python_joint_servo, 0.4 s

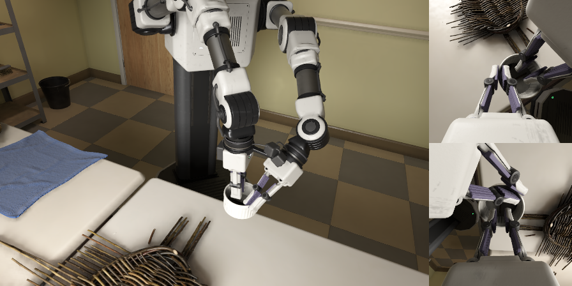R joints 115 -9 69 12 -45 -48, 668 -145 125, 2 8 -100, 74 -67 -4, 15. L joints 97 -21 42 65 -45 -100, 715 -127 118, 17 -72 -67, -97 -23 0, 7. Torso joints 631. Camera 1154 -412 628, -77 31 -56, 35 94 4
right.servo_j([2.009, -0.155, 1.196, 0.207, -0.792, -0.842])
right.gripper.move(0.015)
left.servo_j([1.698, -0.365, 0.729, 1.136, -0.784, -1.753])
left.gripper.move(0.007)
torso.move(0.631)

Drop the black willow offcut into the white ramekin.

right.servo_j([2.031, -0.153, 1.206, 0.208, -0.803, -0.844])
left.servo_j([1.699, -0.365, 0.730, 1.137, -0.786, -1.752])
left.gripper.move(0.000)
